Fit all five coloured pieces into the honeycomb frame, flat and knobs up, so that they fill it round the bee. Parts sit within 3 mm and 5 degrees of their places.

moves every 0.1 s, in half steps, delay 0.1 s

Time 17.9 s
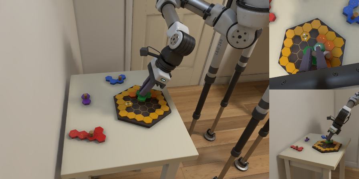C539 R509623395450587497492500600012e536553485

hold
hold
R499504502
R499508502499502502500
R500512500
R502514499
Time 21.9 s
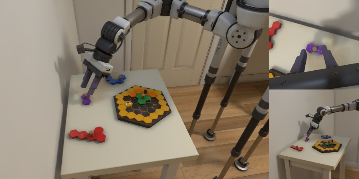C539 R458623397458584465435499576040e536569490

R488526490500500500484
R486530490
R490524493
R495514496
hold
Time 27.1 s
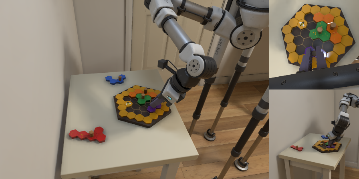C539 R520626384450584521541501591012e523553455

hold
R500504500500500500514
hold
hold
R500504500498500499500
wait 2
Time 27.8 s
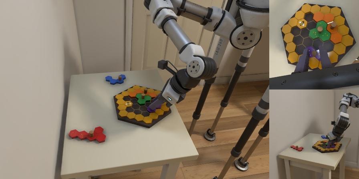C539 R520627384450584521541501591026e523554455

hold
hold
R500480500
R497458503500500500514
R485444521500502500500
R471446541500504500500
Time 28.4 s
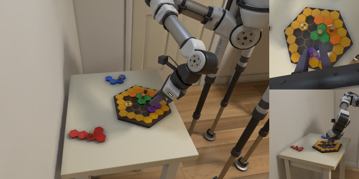C539 R520621384450584521541502591026e524552456

R453464565501506498500
R443484579501506498500
R436500587500506500500
R438506588500506500500
R439510586501506498500
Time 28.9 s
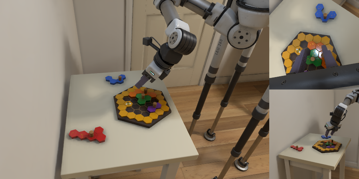C539 R505615405452585523546501589040e534548480

R439514584501506498500
R446520578
R453524567500504500500
R463528554500504500500
R472528540502504501500
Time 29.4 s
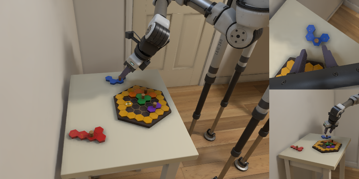C539 R491621424455585526549500587040e542552494

R485520521
hold
hold
hold
R493514504
R485528508500500500484
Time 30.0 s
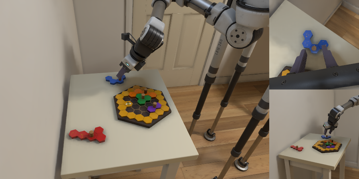C539 R489623426455585527550500587040e543553495

R483534507
R488526505
R493514502
hold
hold
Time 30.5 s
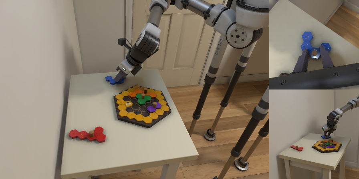C539 R486629428455585527550500586024e542557495

R502500501500500500476
hold
hold
hold
R500498500
R498486499
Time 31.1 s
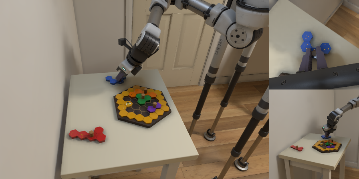C539 R486629428455585527550500587012e542557495

R498470499
R500458500
R500456500
R500470500
R500488500
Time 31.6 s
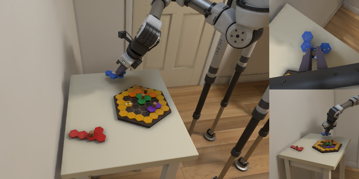C539 R486621428455585527550500587012e543553495

hold
hold
R503490490500484500500
R506480479500468500500
R510476472498460499500
R514480469498460499500
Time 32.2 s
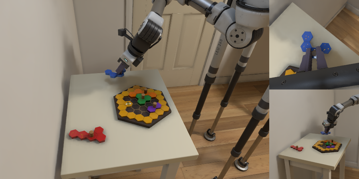C539 R487618426452585522541499591012e545552497

R514486469500460500500
R512488466500458500500
R512492466500458500500
R514494467498460499500
R515496465498460499500
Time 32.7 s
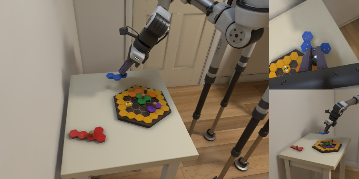C539 R491614417448585501501499600012e550552501

R515498465500460500500
R515498465500460500500
R515498465500460500500
R515498465498460499500
R517500465498460499500
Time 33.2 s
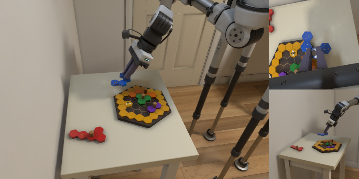C539 R494614408450585485470499595012e551554503

R517500465499460502500
R517500465500460500500
R515500465500460500500
R515502465498460499500
R517504465498460499500
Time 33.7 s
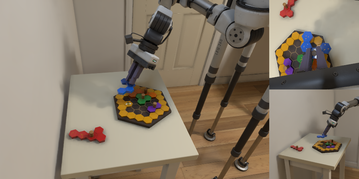C539 R499614398460585466435499576012e550559504

R516508467500460500500
R514520473500466500500
R510530480500474500500
R505536489498486499500
R501532496
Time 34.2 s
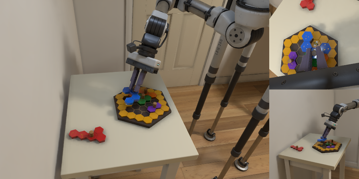C539 R502619392472585456416500554012e548565503

R500520500500500500500
hold
hold
R502500501
R500502500
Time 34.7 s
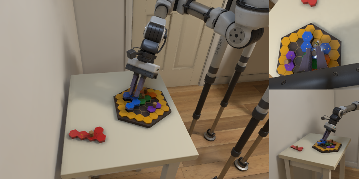C539 R502622391472585456415500553012e547567503

R499506502
R499510504
R501512502
R502514501
R500516500
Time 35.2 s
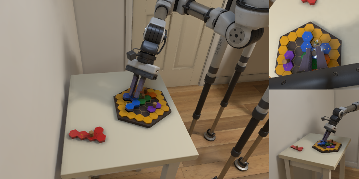C539 R502624392472585456415500553012e547568503

R499516502
hold
R500504500
hold
hold
R500504500500500500510
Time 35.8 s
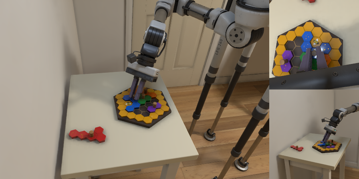C539 R502626392472585456415499553012e547569503

R500504500500500500508
hold
hold
hold
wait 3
R500480500
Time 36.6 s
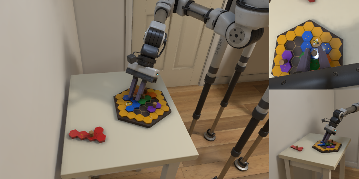C539 R502627392472585456415499553020e547569503

R497460497500498500520
R484446483500494500500
R467446463500488500500
R449462441498484499500
R436482427498482501500
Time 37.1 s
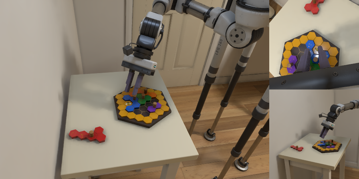C539 R498616387474585454412499548024e545565500

R432498419498482501500
R432504419499484502500
R432510419499484502500
R432514421498484501500
R438520429498484501500
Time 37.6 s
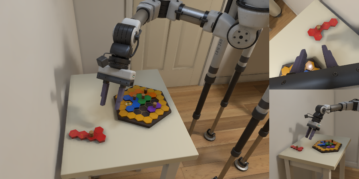C539 R481616366482585450406500534040e530568480

R447524440498486501500
R458528452498488501500
R469530466499492502500
R482520482499496502500
R493508494
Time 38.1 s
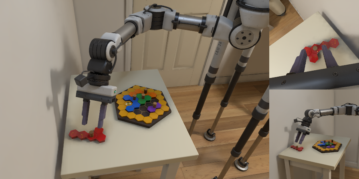C539 R470623353488584447403500523040e522575463

hold
hold
R500516494
R498530487500500500484
R498534485
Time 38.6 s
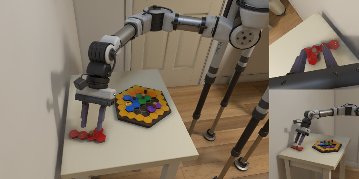C539 R470625352487584447403500523040e522577462

R497526489
R499516496
R499506498
hold
R501498498500500500476
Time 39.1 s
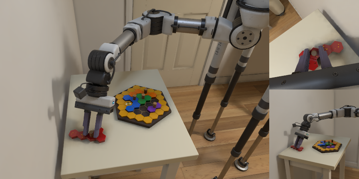C539 R469630350487584447403500523024e521579460

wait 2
R500500500
R500498500
R500486500
R500470500
R499458502
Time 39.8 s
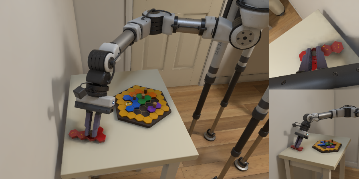C539 R469629350487584447403500523012e521579460

R499454502
R500470500
R501488498
hold
hold
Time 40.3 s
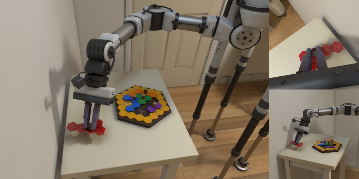C539 R469621350487584447403500523012e521575460

R508492509500516500500
R514484515500532500500
R520478518500540500500
R521480519500540500500
R523486520500540500500
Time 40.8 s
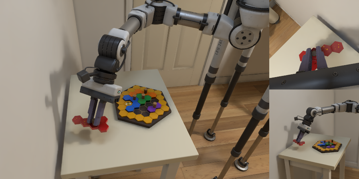C539 R473617353474584452412500547012e523567465

R523488521501540498500
R523490521501540498500
R525492522500542500500
R527496523502542501500
R527496523502540501500
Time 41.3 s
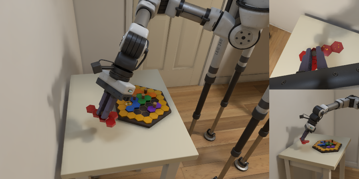C539 R478615358460583462432500573012e525559467

R525496520501540498500
R525498522501540498500
R525500522500540500500
R527500523500540500500
R527500523500542500500
